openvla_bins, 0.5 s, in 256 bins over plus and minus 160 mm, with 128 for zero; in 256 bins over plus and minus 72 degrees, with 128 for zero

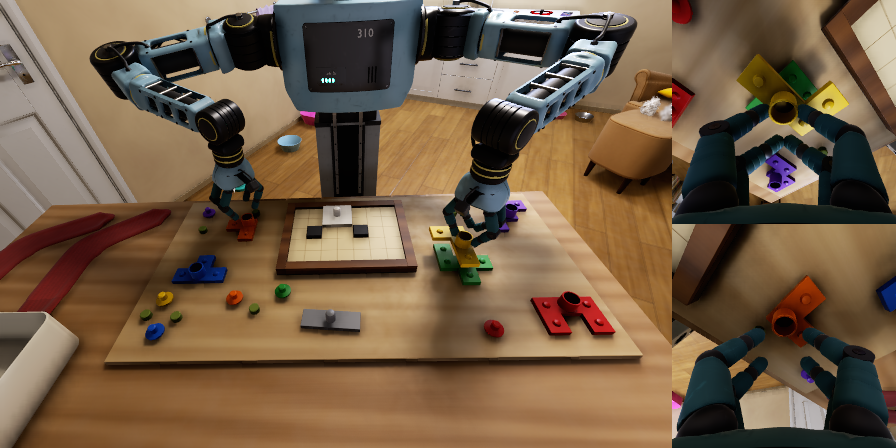R -231 -44 736, -6 67 74, -70 50 -51, 38, tips 19 -27 131, 19 27 131, -19 27 131, -19 -27 131. L 267 13 607, 7 72 69, -71 -45 54, 24, tips 19 19 130, 19 -21 131, -19 -7 127, -19 7 127. Base. Camera 522, -4 -74 -67

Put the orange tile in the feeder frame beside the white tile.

128 128 128 128 128 128 87 128 128 128 128 128 128 128 128 128 128 128 128 73 133 126 131 179 174 21 128 128 128 128 128 127 128 128 128 128 128 128 128 128 128
